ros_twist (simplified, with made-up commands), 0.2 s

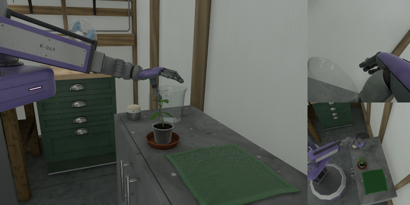R 400 536 956, 64 18 -75, 72 20 66, 93, tips 14 -10 122, 21 103 119, 4 105 123, -13 105 119, -28 102 98. Camera 738 -324 1183, -41 86 -30, 90 43 0

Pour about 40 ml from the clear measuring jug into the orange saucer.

twist: {linear: {x: -0.005, y: 0.003, z: 0.002}, angular: {x: 0.00, y: 0.00, z: 0.00}}
gripper: {position: 0.093}
thumb: {thumb_x: 0.005, thumb_y: 0.001, thumb_z: 0.000}
index: {index_x: 0.000, index_y: 0.000, index_z: 0.000}
middle: {middle_x: 0.000, middle_y: 0.000, middle_z: 0.000}
ring: {ring_x: 0.000, ring_y: 0.000, ring_z: 0.000}
little: {little_x: 0.000, little_y: 0.000, little_z: 0.000}
